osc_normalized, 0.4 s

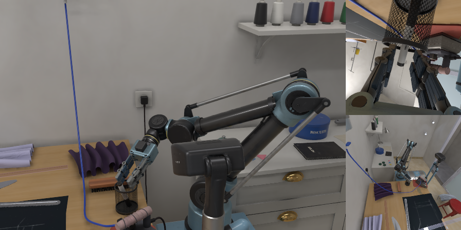R 218 327 924, -66 60 -45, -67 -74 -1, 36. Camera -948 436 1636, 90 -21 -37, -22 -97 1

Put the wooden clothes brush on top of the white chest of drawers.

[0.099, -0.064, 0.139, -0.044, -0.012, -0.013, 0.40]
